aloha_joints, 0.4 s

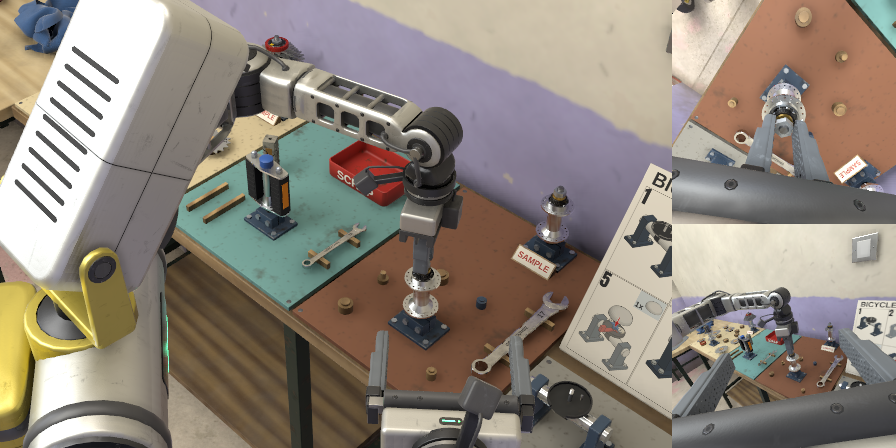R joints 37 44 -6 129 -73 60 -18, 372 -93 391, 25 97 -8, 97 -24 3, 110. L joints 91 58 -90 101 -89 91 -165, 450 281 143, 0 0 -100, 46 89 0, 19. Torso joints 400. Base. Camera 188 -624 1035, 11 74 -66, 99 -16 -1
[1.585, 1.010, -1.566, 1.758, -1.557, 1.582, -2.874, 0.17, 0.653, 0.761, -0.105, 2.253, -1.278, 1.044, -0.308, 1.00, 0.400, 0.000, 0.000, 0.000]

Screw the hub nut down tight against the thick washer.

[1.591, 1.007, -1.573, 1.760, -1.560, 1.581, -1.918, 0.28, 0.657, 0.761, -0.106, 2.252, -1.278, 1.044, -0.306, 1.00, 0.399, 0.000, 0.000, 0.000]
